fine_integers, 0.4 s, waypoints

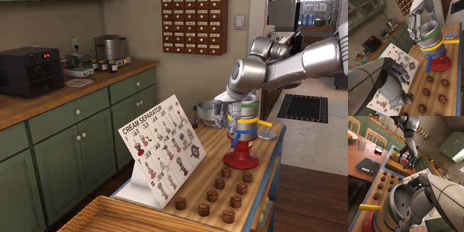R 526 62 285, 2 10 -99, 34 94 10, 104, tips 9 -10 133, 25 121 131, 6 120 133, -12 117 128. L 528 311 269, 0 1 -100, -76 64 0, 39, tips 14 -23 134, 26 -79 136, 7 -79 135, -11 -43 71. Base. Camera 267 1254 679, 41 -84 -35, -90 -43 -2
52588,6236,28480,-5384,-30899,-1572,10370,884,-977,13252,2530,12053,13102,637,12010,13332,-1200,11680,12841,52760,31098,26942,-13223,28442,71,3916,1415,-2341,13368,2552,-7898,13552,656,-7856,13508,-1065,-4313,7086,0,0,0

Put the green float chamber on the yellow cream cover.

52619,6089,27414,-5389,-30914,-1566,9948,1084,422,13555,2534,11750,13173,655,11422,13437,-1171,11112,13026,52753,31082,26952,-13226,28442,72,3910,1444,-2326,13369,2549,-7826,13475,655,-7861,13504,-1067,-4312,7047,10,10,-2
